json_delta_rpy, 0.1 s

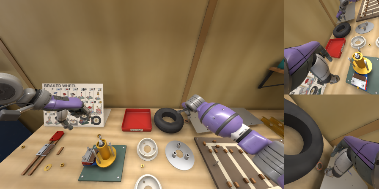R 645 -303 897, 3 -34 -94, 100 1 3, 26, tips 15 18 124, 15 75 126, 6 43 74, -10 40 66. L 418 263 1068, 0 0 -100, -71 71 0, 32, tips 15 -14 124, 16 -79 125, 7 -43 74, -10 -40 66. Base. Head 1 33. Camera 159 2 1374, 84 2 -54, 2 -100 0

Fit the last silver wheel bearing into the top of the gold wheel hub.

{"right": {"position": {"x": 0.3, "y": -1.1, "z": -11.8}}}
